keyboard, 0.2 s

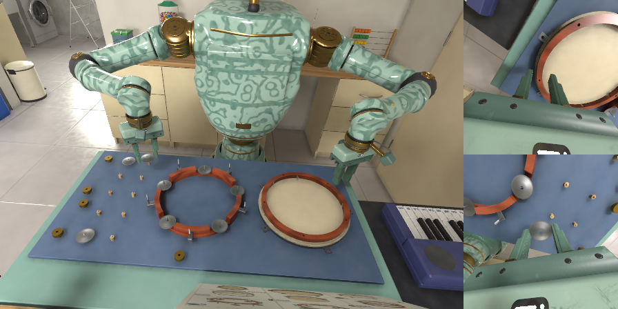R -240 505 614, -1 100 0, -86 -1 -50, 41. L 351 506 544, 1 100 0, -93 1 -38, 32. Base. Camera 603, 3 62 78, 100 -5 0

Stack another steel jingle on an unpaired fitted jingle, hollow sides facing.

R> d49 r1 w6 q5 x9
